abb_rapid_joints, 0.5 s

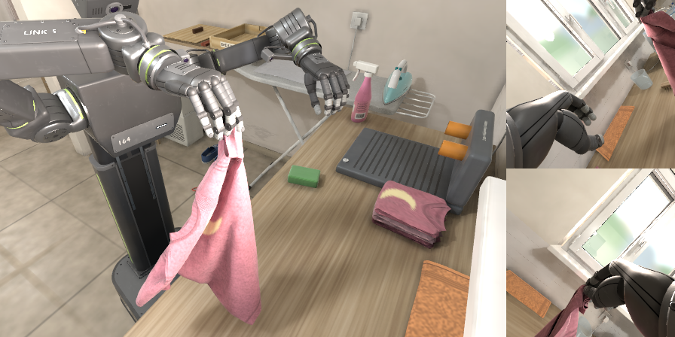R joints 142 33 -114 103 66 -52 76, 586 -64 415, 55 10 -83, 81 16 56, 0, tips 18 47 100, 19 54 108, 5 41 104, -10 39 102, -23 41 92. L joints 116 59 -89 107 76 -56 38, 579 198 347, 40 -14 -91, -86 30 -42, 25, tips 13 -21 104, 18 -58 105, 4 -58 105, -11 -58 102, -24 -60 92. Torso joints 705. Base. Camera 893 -312 647, -56 55 -62, 70 72 0
T_ROB_R: MoveAbsJ [142.3,32.5,-114.5,102.9,66.3,-51.5,75.8], vmax, fine, tool0;
T_ROB_R: g_MoveTo 0.0;
T_ROB_R: Set_thumb [17.8,46.6,99.9];
T_ROB_R: Set_index [19.0,53.8,107.7];
T_ROB_R: Set_middle [5.2,40.6,103.6];
T_ROB_R: Set_ring [-10.1,38.6,102.1];
T_ROB_R: Set_little [-23.0,40.5,91.7];
T_ROB_L: MoveAbsJ [116.2,59.0,-89.0,106.7,75.7,-55.5,37.7], vmax, fine, tool0;
T_ROB_L: g_MoveTo 24.6;
T_ROB_L: Set_thumb [12.9,-20.6,104.4];
T_ROB_L: Set_index [17.6,-58.0,105.1];
T_ROB_L: Set_middle [3.7,-57.7,105.4];
T_ROB_L: Set_ring [-10.6,-58.5,102.3];
T_ROB_L: Set_little [-23.6,-60.1,91.9];
Set_torso [705.3];
Set_base [0.0,0.0,0.0];

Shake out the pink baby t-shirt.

T_ROB_R: MoveAbsJ [142.1,30.9,-112.1,103.4,57.1,-51.0,82.4], vmax, fine, tool0;
T_ROB_R: Set_thumb [19.7,75.5,75.9];
T_ROB_R: Set_index [15.4,18.9,90.3];
T_ROB_R: Set_middle [3.9,31.5,98.1];
T_ROB_R: Set_little [-22.8,41.2,91.6];
T_ROB_L: MoveAbsJ [110.7,66.8,-87.1,106.8,90.6,-47.6,15.2], vmax, fine, tool0;
T_ROB_L: g_MoveTo 40.1;
T_ROB_L: Set_thumb [12.8,-10.9,104.4];
T_ROB_L: Set_index [17.6,-67.2,105.1];
T_ROB_L: Set_middle [3.7,-67.9,105.4];
T_ROB_L: Set_ring [-10.6,-67.8,102.3];
T_ROB_L: Set_little [-23.5,-69.4,92.0];
